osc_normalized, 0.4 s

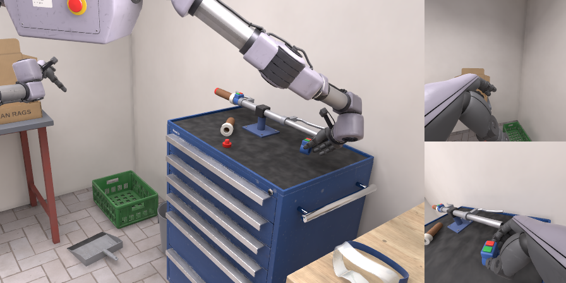R 352 -620 76, 24 67 -70, 92 -38 -5, 26, tips 15 28 124, 22 68 126, 5 69 126, -12 61 122, -31 62 110. L 361 317 196, 71 -20 -67, -55 -75 -36, 96, tips 15 12 123, 26 -105 124, 5 -106 125, -16 -106 122, -40 -102 103. Base. Camera -979 -575 638, 89 20 -40, 23 -97 5

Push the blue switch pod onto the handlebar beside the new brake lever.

[0.190, -0.298, 0.129, -0.045, -0.043, -0.374, 0.77, 0.000, 0.000, 0.000, 0.000, 0.000, 0.000, 0.000, 0.000, 0.000, 0.000, 0.000, 0.000, 0.000, 0.000, 0.000, 0.000, 0.000, 0.000, 0.000, 0.000, 0.000, -1.00, 0.000, 0.000, 0.000, 0.000, 0.000, 0.000, 0.000, 0.000, 0.000, 0.000, 0.000, 0.000, 0.000, 0.000, 0.000, 0.000, 0.000, 0.000]
